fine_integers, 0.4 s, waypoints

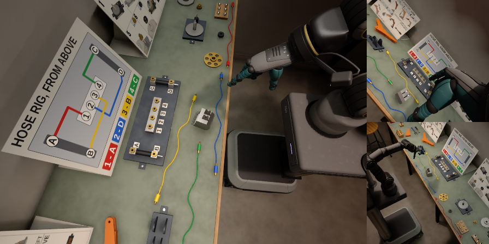R 406 45 1113, 0 0 -100, 100 0 0, 61, tips 13 -11 103, 13 89 104, 5 36 63. Base. Camera 550 305 1476, 2 -38 -92, -100 -9 1
40550,4454,111343,22192,22202,-8,6055,1274,-1053,10324,1296,8876,10392,492,3648,6281,0,0,0

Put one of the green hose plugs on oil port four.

40608,4358,111324,22197,22200,-5,6075,1258,-1031,10331,1285,8893,10417,490,3646,6268,1188,3925,1
